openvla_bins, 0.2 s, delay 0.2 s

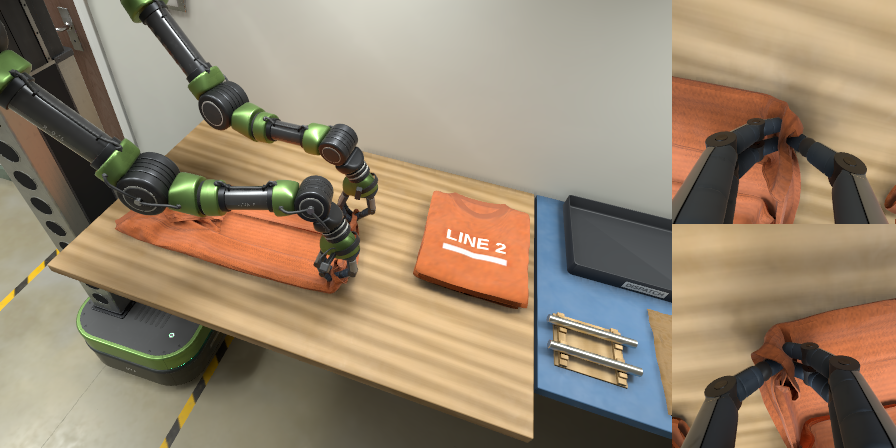R -5 122 987, -12 67 73, -93 -33 16, 0, tips 0 -6 141, 12 7 144, -12 8 144. L 49 -22 1130, -12 67 73, 97 22 -5, 1, tips 0 9 142, 12 -9 144, -12 -9 144. Base. Camera 843, 6 -69 -72

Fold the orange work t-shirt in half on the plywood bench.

121 119 121 127 130 126 1 128 128 128 128 128 128 128 128 128 122 119 121 127 130 126 0 128 128 128 128 128 128 128 128 128 128 128 128
